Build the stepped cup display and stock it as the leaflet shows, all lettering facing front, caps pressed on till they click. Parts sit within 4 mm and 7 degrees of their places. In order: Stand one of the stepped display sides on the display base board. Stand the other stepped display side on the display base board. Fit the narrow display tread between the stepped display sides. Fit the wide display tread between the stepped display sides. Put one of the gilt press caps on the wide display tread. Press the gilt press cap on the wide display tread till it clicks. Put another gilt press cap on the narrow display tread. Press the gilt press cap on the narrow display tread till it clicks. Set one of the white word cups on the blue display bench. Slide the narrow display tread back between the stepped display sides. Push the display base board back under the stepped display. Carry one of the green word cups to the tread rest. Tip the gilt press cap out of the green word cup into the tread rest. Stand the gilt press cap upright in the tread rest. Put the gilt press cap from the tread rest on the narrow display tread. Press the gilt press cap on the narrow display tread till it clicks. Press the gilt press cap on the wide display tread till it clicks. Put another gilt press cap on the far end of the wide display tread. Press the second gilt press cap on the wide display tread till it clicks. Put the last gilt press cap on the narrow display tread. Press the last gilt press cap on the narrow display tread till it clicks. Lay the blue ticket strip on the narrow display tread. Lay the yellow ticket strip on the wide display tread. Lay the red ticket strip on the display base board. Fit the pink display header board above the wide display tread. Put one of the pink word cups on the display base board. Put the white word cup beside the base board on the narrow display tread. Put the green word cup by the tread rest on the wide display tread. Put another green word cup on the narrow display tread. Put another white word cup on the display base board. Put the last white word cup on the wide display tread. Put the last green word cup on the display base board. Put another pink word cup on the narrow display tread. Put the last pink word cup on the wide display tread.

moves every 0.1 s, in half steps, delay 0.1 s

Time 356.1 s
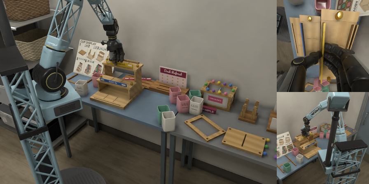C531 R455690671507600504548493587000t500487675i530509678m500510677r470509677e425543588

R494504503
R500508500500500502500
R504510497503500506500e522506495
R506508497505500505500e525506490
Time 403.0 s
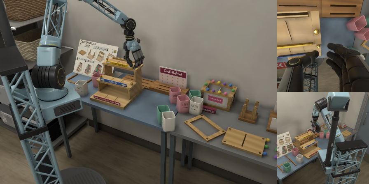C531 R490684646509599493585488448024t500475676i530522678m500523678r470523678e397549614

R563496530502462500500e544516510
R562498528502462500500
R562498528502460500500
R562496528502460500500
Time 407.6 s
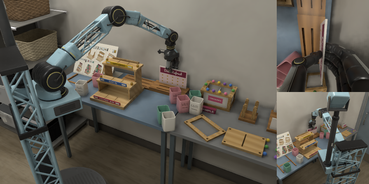C531 R556710679507599510551488585000t500488676i530511678m500511678r470510678e462592617

R486448502i500485494e480472499
R462438505e464450499
R440424506
R424420508498498500500
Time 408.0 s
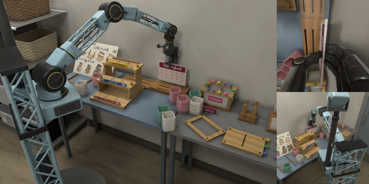C531 R551698680507599511551488585000t500488676i530510678m500511678r470510679e454582617

R417426510
R413430510
R410430508498500500500
R408430509
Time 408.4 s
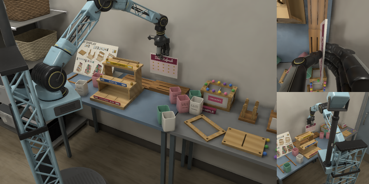C531 R536684681507599510550488585000t500488676i530510678m500511678r470510679e444570615

R409434511498498500500
R409436511498498500500
R409436511
R409436511
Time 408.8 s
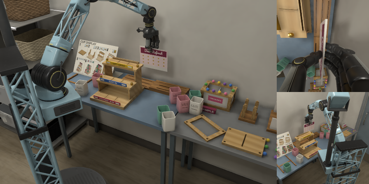C531 R516671683507599510550488586000t500488676i530510678m500511678r470510679e429557610

R407436511498498500500
R404436509
R405438511
R405440511496500501500e438468474
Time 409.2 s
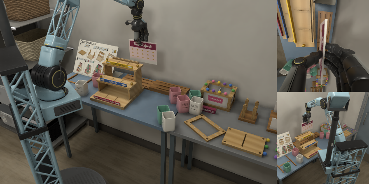C531 R497657685508599509549488586000t500488676i530510678m500511678r470510679e415547604

R405444511e440470474
R401448512498498500500e446472471
R406456509
R424480507
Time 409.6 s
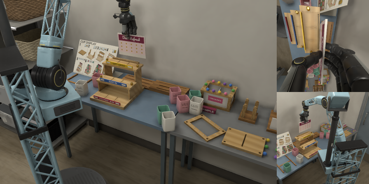C531 R477646688508599508548489587000t500488676i530510678m500511678r470510679e402540597

R447504507
R475524506
R492532501
R500526498
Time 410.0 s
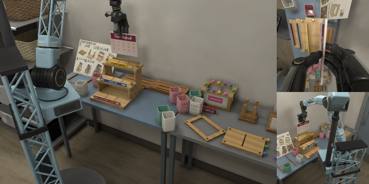C531 R465646689508599508548489587000t500488676i530510678m500511678r470510679e397538595

R500516498
hold
hold
hold
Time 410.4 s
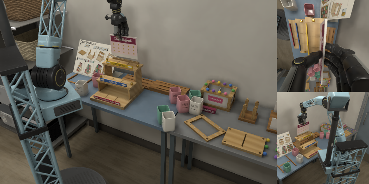C531 R464649689508599508548489587000t500488676i530510678m500511678r470510679e398538596

R505508509500498498500
R510518517500496498500
R508520515
R503512506
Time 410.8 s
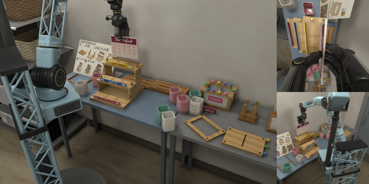C531 R466652691509599508547489588000t500488676i530510678m500511678r470510679e398539598

R500504498502500498500
hold
R500502500
hold
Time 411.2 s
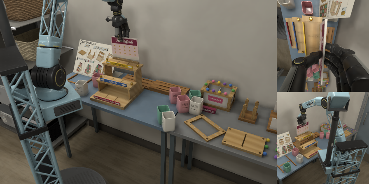C531 R466653691509599508546488588000t500488676i530510678m500511678r470510679e399540599

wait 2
R500500500
R500502500
R500504500
R502506500
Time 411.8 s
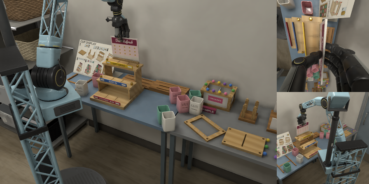C531 R466653691509599508546488588000t500488676i530510678m500511678r470510679e399540599

R502508500
R500508500
hold
hold
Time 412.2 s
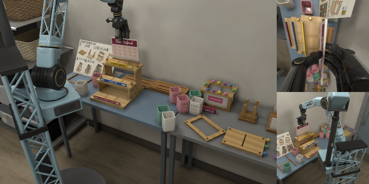C531 R466655691509599508546488588000t500488676i530510678m500511678r470510679e399540599

hold
R500512498
R500522500
R496518503
R494506503
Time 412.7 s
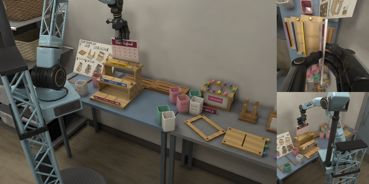C531 R466658691509599508546488588000t500488676i530510678m500511678r470510679e399541601

R496504501i500484493r500485493
R502508498502500502500
R508512497503500506500
R511510492503500508500
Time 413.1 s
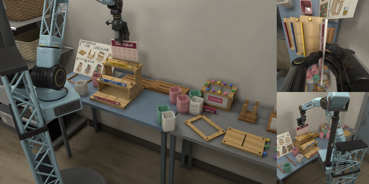C531 R466660692509599509547488588000t500488676i530510678m500511678r470510678e400541601

hold
R504502497
hold
R500502500
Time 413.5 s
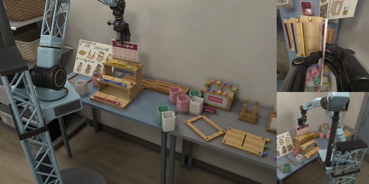C531 R467660691506599510547488588000t500488676i530510678m500511678r470510678e402541601

hold
Rt500518491i500488494m500491496r500489495
Rt500506498i500496499m500497499r500496499
R500500500t500499500i500501500m500501500r500501500
hold
Ri500501500m500501500
Rt500499500r500501500
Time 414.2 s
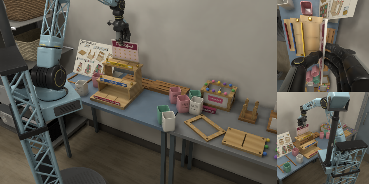C531 R467660691506599510547488588003t500486676i530513678m500513678r470512679e402541601

Rt500497500i500503500m500503500r500503500
Rt500493499i500507499m500507499r500508499
Rt500489499i500509499m500510500r500510499
Rt500492500i500507500m500507500r500507500
hold
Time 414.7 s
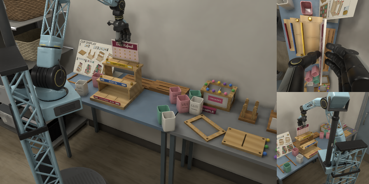C531 R467661691506599510547488588017t500479675i530519678m500520678r470519678e402541601

Rt500499500r500501500
Rt500499500i500501500r500501500
R500484498t500498500i500502500m500501500r500502500
R500460498
R500444498500494500500t500499500i500501500m500501500
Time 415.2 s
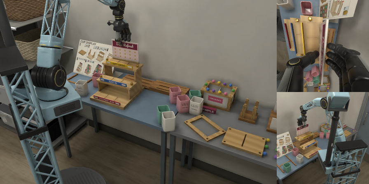C531 R467658691506599510547489588023t500475676i530522678m500522678r470522678e401540599

R498442500500486500500
R488434504498476500500
R473418506496468503500
R446428505496464503500
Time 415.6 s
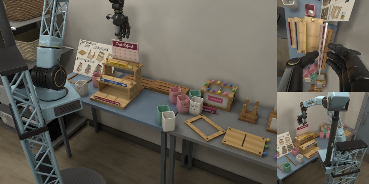C531 R465645691504599510535489593024t500475676i530523678m500523678r470523678e400538594

R420460509498462500500
R403498514496460501500e470490488
R399524514496460501500
R405544513496460501500
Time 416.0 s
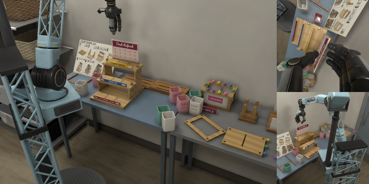C531 R451638693502600509512491599024t500475676i530523678m500523678r470523678e396535590

R411554512496460501500
R413562510496460503500
R417568512498460500500
R424574508498462500500
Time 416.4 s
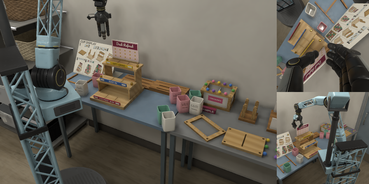C531 R429651696499600506479494598024t500475676i530523678m500523678r470523678e393536593

R430578508498462500500
R439584509498460500500
R445590508498460500500
R452594505498460500500
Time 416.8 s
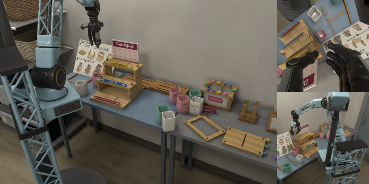C531 R416665697498600504455495589024t500475676i530523678m500523678r470523678e392539598

R458598506498460498500e499528551
R466600503498462498500e501532554
R472602502500462498500e508536555
R480604503500460498500e514540555
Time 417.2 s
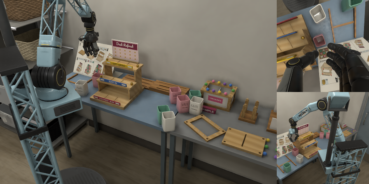C531 R407686698498600501431498573024t500475676i530523678m500523678r470523678e393545609

R486604502500460498500e516544556
R490594501500464498500e515542552
R496580499500470498500e514538542
R498562498500482500500e511530533
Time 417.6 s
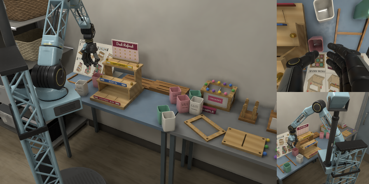C531 R404707699500600500414500550024t500475676i530523678m500523678r470523678e396554621

R500546500502492500500
R500530500
R500520498
R500510498500500500500
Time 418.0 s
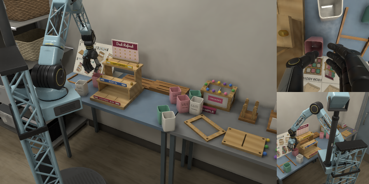C531 R404718699500600500409500543024t500475676i530523678m500523678r470523678e397559627

hold
hold
hold
hold
R502520500500502500500t500502500i500498500m500498500r500497500
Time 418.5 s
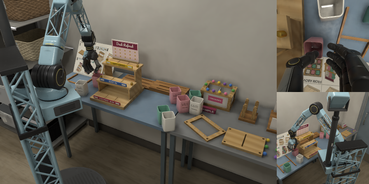C531 R404719699500600500409500542024t500475676i530523678m500523678r470523678e397560628

R502538502500504500500t500505500i500495500m500495500r500494500
R502546502500504500500
R500538500t500505500i500495500m500495500r500494500
R500524498t500505500i500495500m500495500r500494500
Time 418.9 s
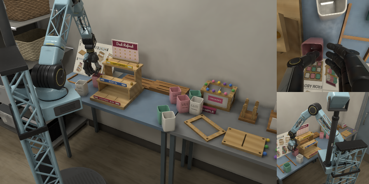C531 R404726699500600500410500544017t500478676i530519678m500519678r470519678e398564631

R500514500t500505500i500495500m500495500r500494500
Rt500505500i500495500m500495500r500494500
R500500500t500505500i500495500m500495500r500494500
Rt500505500i500495500m500495500r500494500
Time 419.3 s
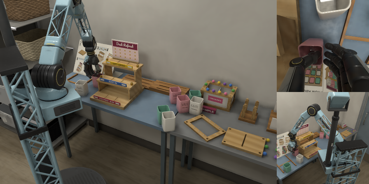C531 R404729699500600500410500545006t500484676i530513678m500513678r470511679e398566633

Rt500499500i500495500m500495500r500499499
Rt500504498i500498499m500498499r500496498
Rt500514494i500495497m500495497r500491496
Rt500523488i500491495m500491495r500487494
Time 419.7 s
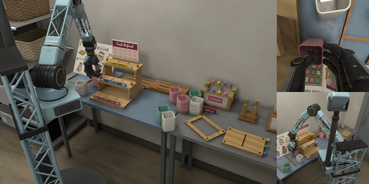C531 R404729699500600500410500544002t500484676i530509678m500510678r470510678e398566633

Rt500525487i500489495m500489495r500486494
R500496500i500488495r500486494
R500480500500496500500m500489495
R500460498500492500500
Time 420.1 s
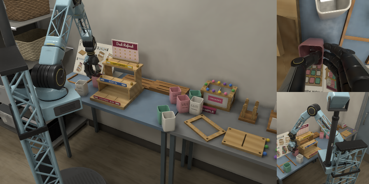C531 R404729699500600500410500544000t500487675i530509677m500509677r470508678e398565633

R499434496500482500500
R501414494500470498500
R501398492500464498500
R498394484498462498500e497444434
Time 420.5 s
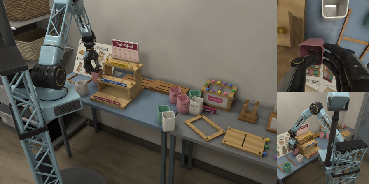C531 R404715699501600501404500529000t500487675i530509677m500509677r470508678e400556622

R496394474498462498500
R495398464498460498500
R495408450500460498500
R493420434500460498500
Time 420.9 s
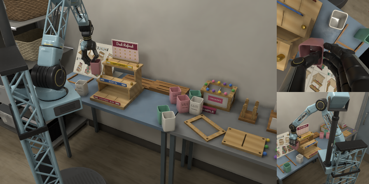C531 R403696694501600500400501505000t500487675i530510677m500509677r470508678e399547610

R488442417498462498500
R486466403498462498500
R490490396498462498500
R491504394500460498500
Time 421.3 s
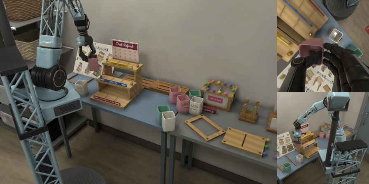C531 R401683674503600501404503473000t500487675i530510677m500509677r470508678e397534588

R495512394500460500500
R503516395500462500500
R523520402500462498500
R542524411500462498500
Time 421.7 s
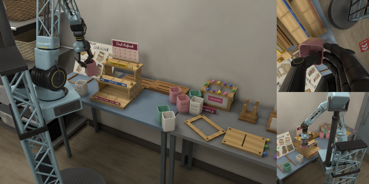C531 R401686652503600503415504447000t500487675i530510677m500509677r470508678e394530574

R561532433498462498500
R575546457500462498500e534508513
R567568476500460498500e551522545
R546584483500462498500
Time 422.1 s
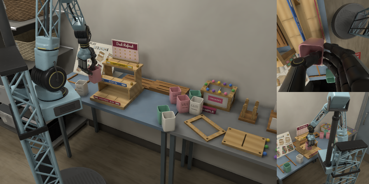C531 R414695640503600504434505425000t500487675i530510677m500509677r470508678e402531576

R523580491502468498500
R510564497502476498500
R500548500502486498500
R498536500
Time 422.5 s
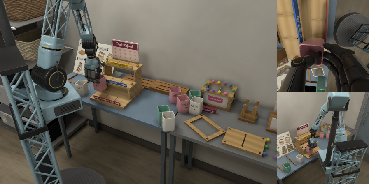C531 R419709638502600504450505413000t500487675i530510677m500509677r470508678e410537586

R500522500
R500512498
R500506500
R500504500
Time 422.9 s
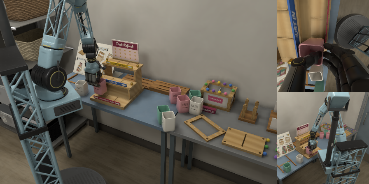C531 R419716638502600505452505412000t500487675i530510677m500509677r470508678e412540593

R500502500
hold
hold
hold
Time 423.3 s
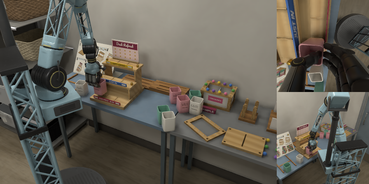C531 R419716639503600505452506412000t500487675i530510677m500509677r470508678e412540593

R500504502498500500500
R501512504494500503500
R501522504494500503500
R502526502
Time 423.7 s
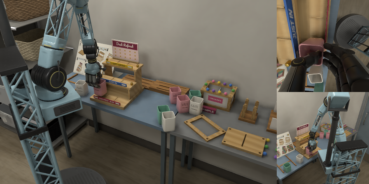C531 R419718639501600502452502412000t500487675i530510677m500509677r470508678e413541595

R498520498
R498512498
R500508498
R500508498
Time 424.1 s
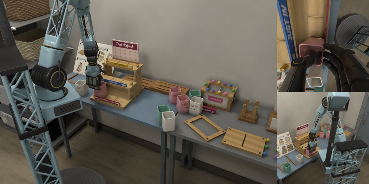C531 R419723639501600502452502412000t500487675i530510677m500509677r470508678e415545600

hold
hold
R500502500
R500504500
hold
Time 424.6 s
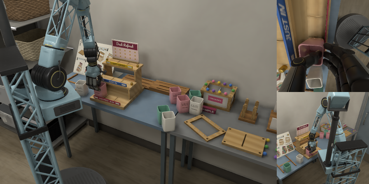C531 R419723639501600502452502412000t500487675i530510677m500509677r470508678e414545601

hold
R500502500t500512495i500494498m500494498r500494498
R500498500t500499500i500499500m500499500r500499500
Ri500501500m500501500r500501500
hold
Rt500500499i500501499m500501499r500501499
Ri500501500m500501500r500501500
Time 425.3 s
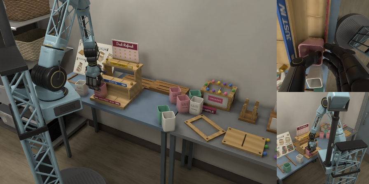C531 R419723639501600502452502412003t500484676i530511678m500511677r470510678e414545601

Rt500496500i500506500m500506500r500505500
Rt500490500i500509500m500510500r500511500
Rt500488500i500510500m500511500r500512500
Rt500493500m500508501
Ri500504501
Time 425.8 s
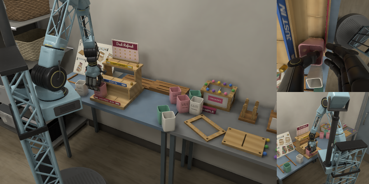C531 R419723639501600502452502412021t500475675i530520677m500520677r470520678e414545601

R500484500
R500462500
R500448500t500501500
R498448500498498500500e489472449
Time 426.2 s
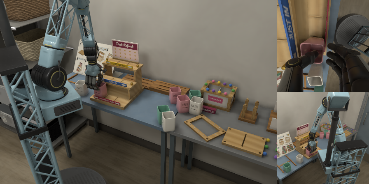C531 R419718639502600502452502412025t500474676i530523678m500523678r470523678e414541594

R485440510498494502500e479470448
R466428519498490502500e468468444
R442438530498488500500
R419464542498488500500
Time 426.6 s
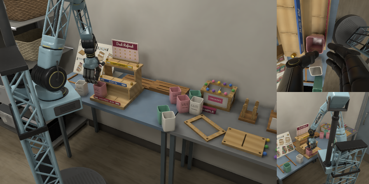C531 R415707641501600501455502410024t500475675i530523678m500523678r470523678e409536585

R406492553498488502500
R404510554500488502500
R408526547500488502500
R412538547500488502500
